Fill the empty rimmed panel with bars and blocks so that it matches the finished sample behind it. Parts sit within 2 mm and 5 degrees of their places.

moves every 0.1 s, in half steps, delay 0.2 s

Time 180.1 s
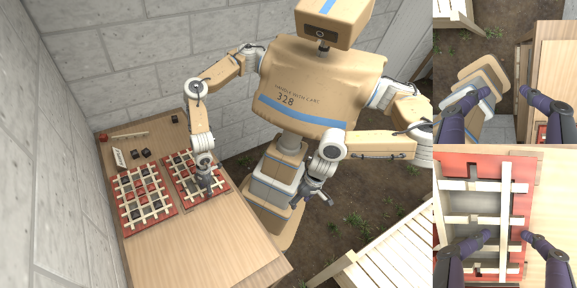C547 R493718386502600499546498411046t500469646i500532647e485620433 L583685351500600500413501451045t500531646i500469646e630592340

hold
R501490504
R501470504e499476496
R499450512i500499500
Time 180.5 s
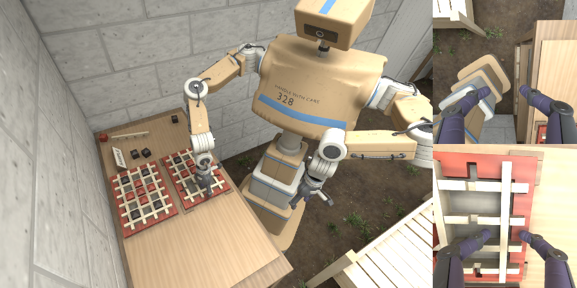C547 R493718386502600499546498411043t500469646i500529646e485620433 L583685351500600500413501451045t500531646i500469646e630592340

R490442535i500502500
R478446561500502500500
R469462583502504500500
R463478592
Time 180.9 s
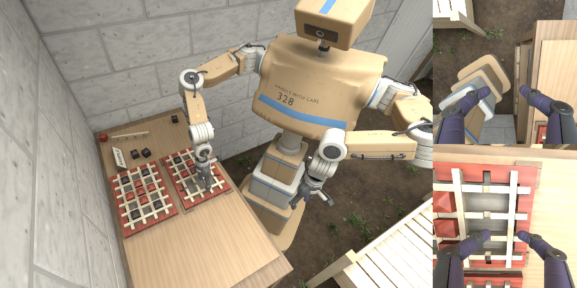C547 R490707393501600498546498411043t500469646i500529646e478611440 L583685351500600500413501451045t500531646i500469646e630592340

R462488598502502500500
R462494598500504500500
R464498599
R464498601502504500500
